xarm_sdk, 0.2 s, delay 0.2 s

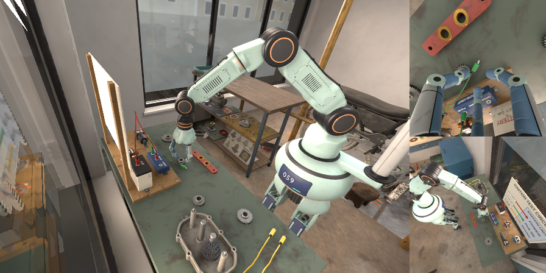R 472 -323 75, -1 0 -100, 90 43 -1, 36, tips 0 -26 147, 23 13 147, -22 13 146. Base. Camera 818 234 613, -53 -65 -55, -81 58 9
arm.set_servo_cartesian([472.0, -323.4, 74.7, -179.6, -0.3, 115.3])
arm.set_gripper_position(217)
arm.move_thumb(0.0, -26.1, 146.7)
arm.move_index(22.8, 13.1, 147.0)
arm.move_middle(-22.5, 13.1, 146.4)
base.move(0.0, 0.0, 0.0)

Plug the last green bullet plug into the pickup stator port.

arm.set_servo_cartesian([471.9, -324.3, 54.0, -179.6, -0.3, 115.3])
arm.move_thumb(0.0, -26.4, 146.6)
arm.move_index(22.8, 13.1, 146.9)
arm.move_middle(-22.0, 12.8, 146.3)
